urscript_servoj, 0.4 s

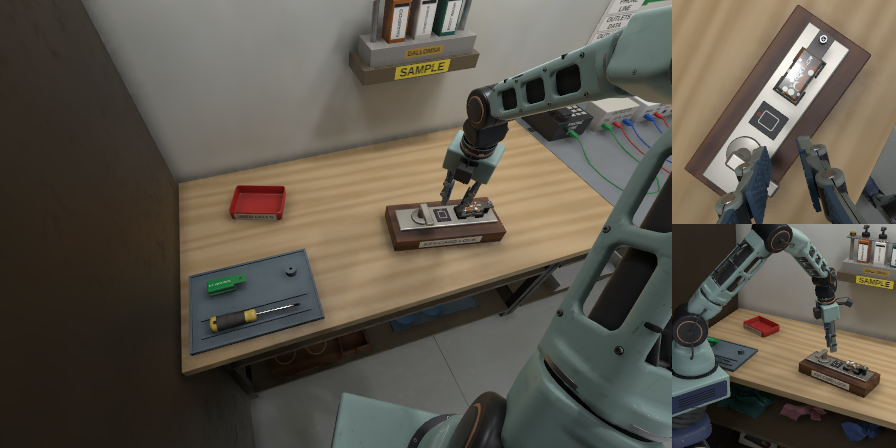R joints 25 38 34 101 -36 41 48, 579 -15 162, 17 -5 -98, -36 -93 -2, 29. Torso joints 405. Base. Head 12 51. Camera -6 151 735, 61 13 -78, 21 -98 0
servoj([0.4429, 0.6716, 0.5883, 1.7597, -0.6334, 0.7195, 0.8406])
rq_move(202)
set_torso([0.405])
set_base([0.000, 0.000, 0.0000])
set_head([0.2104, 0.8910])

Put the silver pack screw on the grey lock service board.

servoj([0.5664, 0.8397, 0.6280, 1.4977, -0.6620, 0.8036, 0.5186])
set_head([0.2081, 0.8899])
